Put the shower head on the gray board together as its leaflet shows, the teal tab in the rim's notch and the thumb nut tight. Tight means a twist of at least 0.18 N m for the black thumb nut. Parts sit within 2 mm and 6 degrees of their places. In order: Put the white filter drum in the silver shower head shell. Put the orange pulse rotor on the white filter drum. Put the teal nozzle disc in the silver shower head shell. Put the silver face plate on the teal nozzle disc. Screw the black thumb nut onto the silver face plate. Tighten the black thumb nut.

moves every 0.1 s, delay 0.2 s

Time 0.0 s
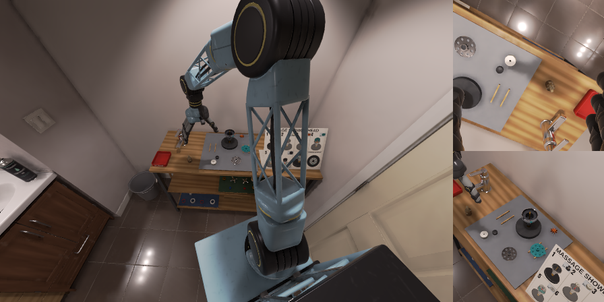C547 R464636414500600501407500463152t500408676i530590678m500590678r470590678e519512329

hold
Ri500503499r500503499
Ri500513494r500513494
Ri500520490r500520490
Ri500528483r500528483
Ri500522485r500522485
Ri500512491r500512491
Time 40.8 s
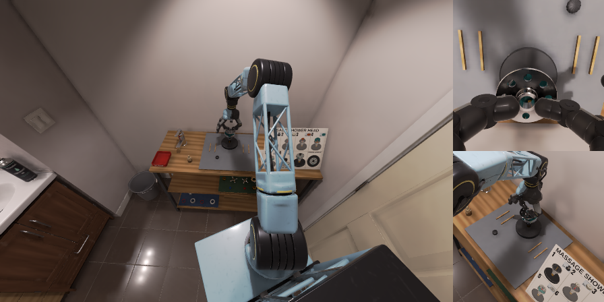C547 R508677474498600498400498507016t500478658i530595676m500517661r470595676e534551378

hold
hold
hold
R501503500500500501500
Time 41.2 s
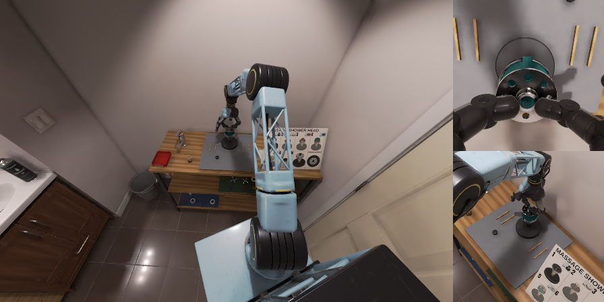C547 R507677478497600498400497506016t500478658i530595676m500517661r470595676e533554380

R502506501500500502500
R502507501
R501506500
R499506499
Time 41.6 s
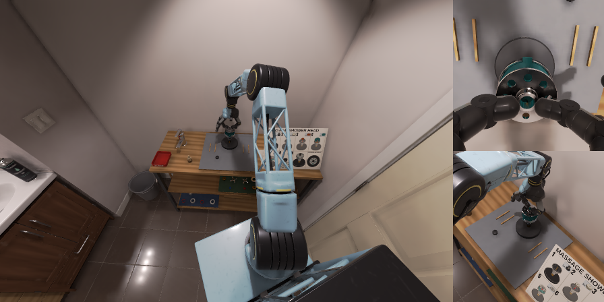C547 R507678478496600498400496506016t500478658i530595676m500517661r470595676e534555380

R500506500
R501507500
R500508500
R500509500
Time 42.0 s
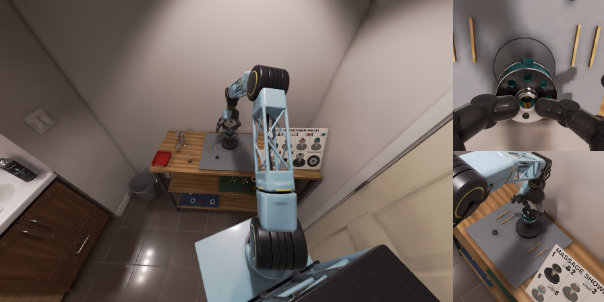C547 R507681478495600498400495506016t500478658i530595676m500517661r470595676e534556381

R500509500
R500507500
R500505500t500505497m500492496
R500503500t500502499m500497499
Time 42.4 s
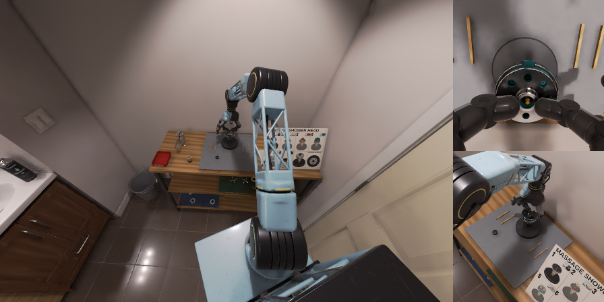C547 R507685478495600498400495506016t500478658i530595676m500517661r470595676e534558382

R500502499t500499500m500501500
R500501499
Rt500498500
Rt500497500i500509496m500504500r500509496
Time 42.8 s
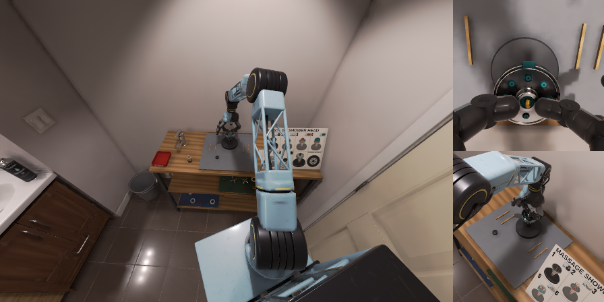C547 R507686478495600498400495506016t500478658i530595676m500517661r470595676e534558383

Rt500495500i500516492m500507500r500516492
R500500500t500497500i500517491m500506499r500521488
Ri500516489r500518488
R500499500t500501500i500515489m500500499r500514490
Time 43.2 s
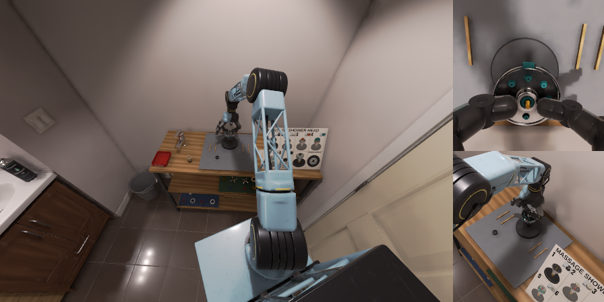C547 R507686478495600498400495506022t500475658i530602672m500521661r470602672e534558383

R500493500t500498500i500511491m500503500r500509493
R500486499i500507494
R497482495500497500500r500502498
R493483488500494499500m500501500
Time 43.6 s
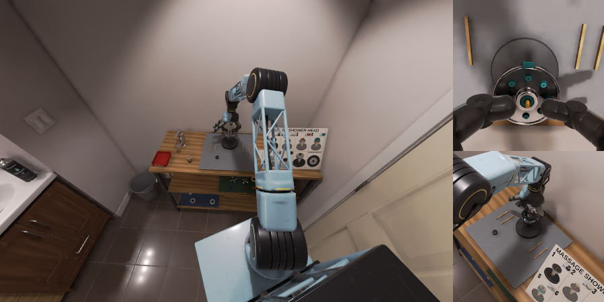C547 R507686478495600498400495506027t500474658i530620661m500524660r470621660e534558383

R488490481500491499500t500499500r500501499e493483488
R484496475500489499500r500503497
R482499470500488499500
R480501467500488499500
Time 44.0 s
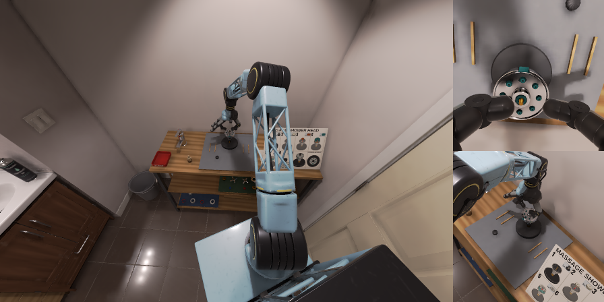C547 R504679473496600499400496498031t500472658i530624657m500527660r470622659e533552378

R479506466501488499500
R480514466500488499500
R480523466500487499500
R480530467500487499500
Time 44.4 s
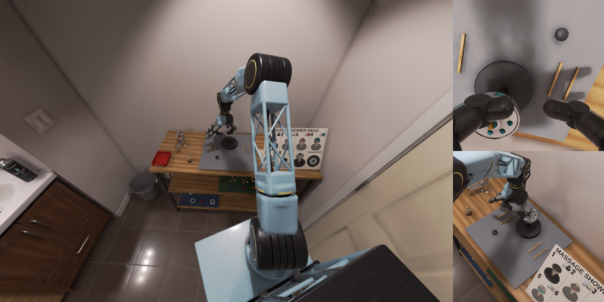C547 R496680460498600499402498480031t500472658i530624657m500527660r470622659e530544373

R481535468500488500500
R484538472500489500500
R487537478501490500500
R490533484501492500500
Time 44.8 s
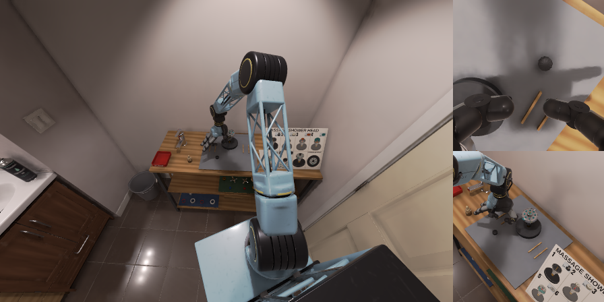C547 R488690448499600499407499464031t500472658i530624657m500527660r470622659e526544372

R495526491
R499518498500499500500
R501509500
hold
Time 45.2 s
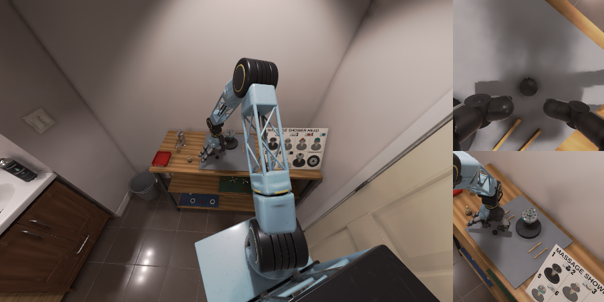C547 R483706439500600500413500451031t500472658i530624657m500527660r470622659e522549376

hold
R500500500
R500502501
R499507502
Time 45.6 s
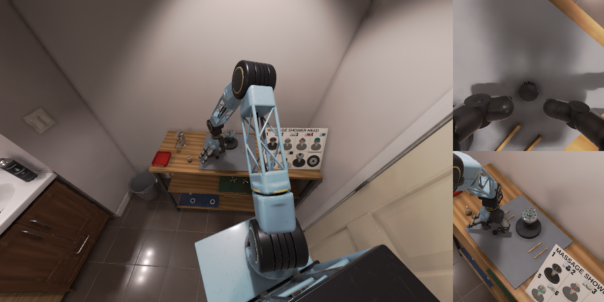C547 R483709439500600500413500451031t500472658i530624657m500527660r470622659e521551377

R498513503
R498517502
R499517500t500502500m500498500r500502498
R500512500t500505500m500495500
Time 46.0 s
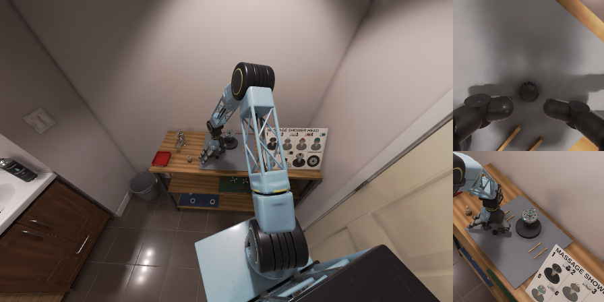C547 R483712440500600500413500451031t500472658i530624657m500527660r470622659e520553378

R500508500m500495500
R499504500t500504500m500495500r500503497
R499502499t500503500m500499500
R500501500t500498500
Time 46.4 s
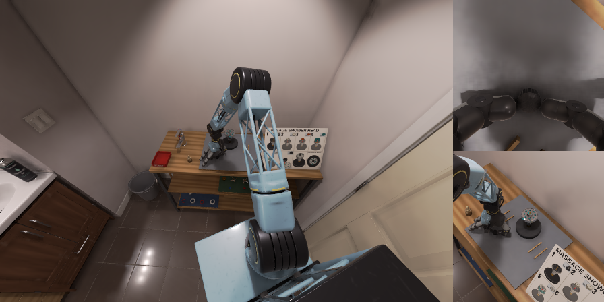C547 R483718440500600500413500451025t500475658i530624657m500523660r470621660e519557381

Rt500500499i500499501m500497499r500503497
Rt500501499i500495504m500495498r500500499
R500499500i500494505m500494498r500499501
R501493500t500502499i500494505r500499501
R501486500500499500500i500495504r500499500
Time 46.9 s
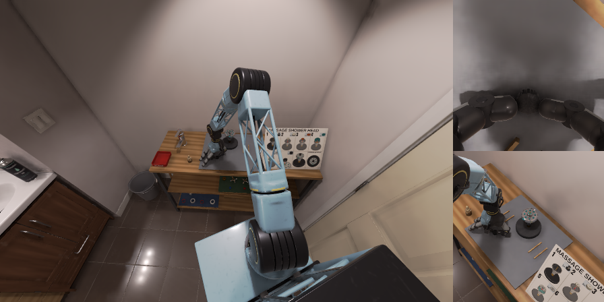C547 R482718440500600500413500451022t500476657i530623658m500521659r470619662e519557381

R503477504500495500500t500503499i500494505
R506471509500491500500t500504499i500493505m500496499r500498501
R508472512500490500500t500504498i500492505m500495498r500492505
R507478511500491500500t500505498i500492505m500493498
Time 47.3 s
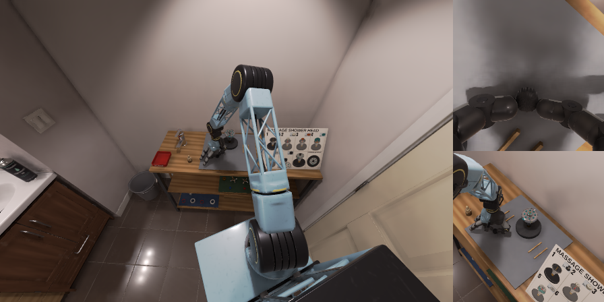C547 R483714440500600500413500450020t500476658i530617663m500519659r470617664e521554379

R504488507500495500500t500505498i500492505m500492497r500492505
Rt500506497i500493504m500491496r500492505
Ri500492504m500492496r500492505
Rt500504498i500492504m500495498r500492504
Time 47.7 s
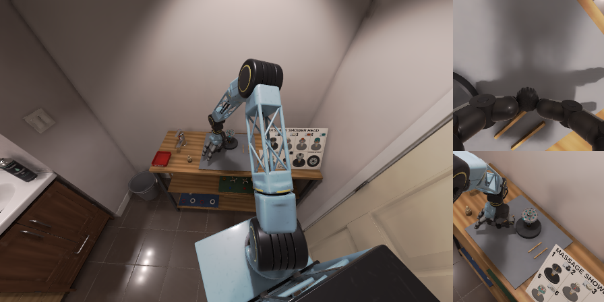C547 R486703444500600500421500439019t500476658i530608669m500519660r470609668e527550377

R501499500500499500500i500497502r500495503
R503492504500495500500i500501500r500499501
R506483510500491500500i500503499r500501499
R511473516500486500500i500502499
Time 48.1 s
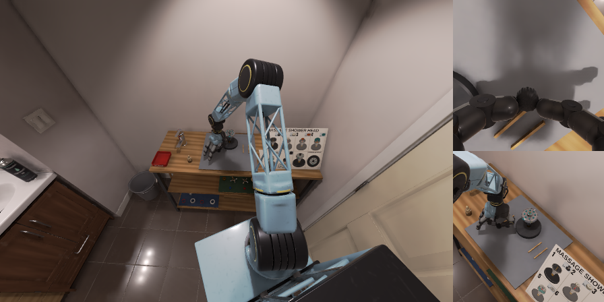C547 R486703445500600500422500438019t500477658i530598674m500519660r470600674e527550377

R514467521500483500500i500499500m500494497r500499500
R517464525499482500500t500505498i500497501m500493497r500497502
R518464528499482500500i500496502m500492496r500496502
R518471529500481500500t500506497i500496502m500491496r500496502
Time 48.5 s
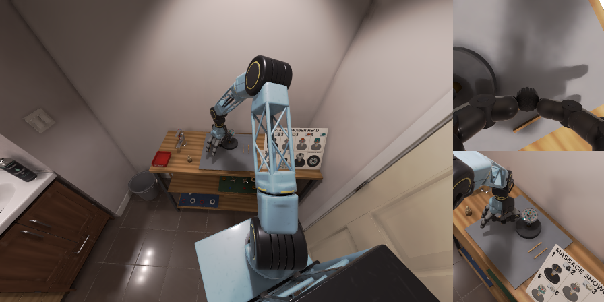C547 R490692451500600500435500424019t500477658i530600674m500519660r470600673e533548375

R518479528500481500500t500507497m500490495
R518490528500482500500r500498501
R518497528500482501500
R516500526500482501500
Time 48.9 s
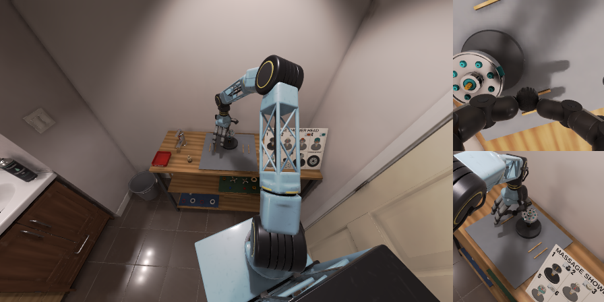C547 R498680463500600500459500409019t500477658i530596676m500519660r470596675e542549376

R515501523501482500500
R512501518501485500500
R508500513501489500500
R504500506500494500500
